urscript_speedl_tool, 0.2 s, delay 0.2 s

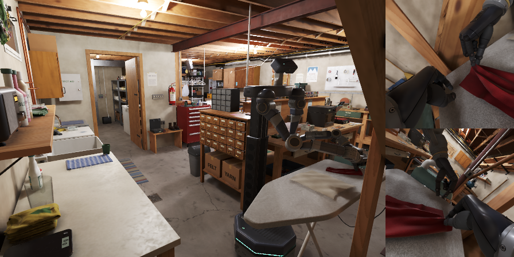R 1066 547 1252, 35 91 21, 78 -41 48, 0, tips 15 40 126, 16 54 126, 6 45 63, -10 43 56, -22 42 51. L 1134 549 1348, 4 96 -29, -46 28 84, 0, tips 15 -35 124, 16 -58 126, 6 -44 74, -10 -40 66, -21 -39 60. Base. Camera 630, 0 21 98, 100 1 0

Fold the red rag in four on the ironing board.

speedl(in_tool([0.002, 0.012, 0.012, -0.13, -0.01, -0.01]), a=5) # right
rq_move(255) # right
set_thumb([0.000, 0.000, 0.000]) # right
set_index([0.000, 0.000, 0.000]) # right
set_middle([0.000, 0.000, 0.000]) # right
set_ring([0.000, 0.000, 0.000]) # right
set_little([0.000, 0.000, 0.000]) # right
speedl(in_tool([0.000, 0.000, 0.000, 0.00, 0.00, 0.00]), a=5) # left
rq_move(254) # left
set_thumb([0.000, 0.000, 0.000]) # left
set_index([0.000, 0.000, 0.000]) # left
set_middle([0.000, 0.000, 0.000]) # left
set_ring([0.000, 0.000, 0.000]) # left
set_little([0.000, 0.000, 0.000]) # left
set_base([0.000, 0.000, 0.00])
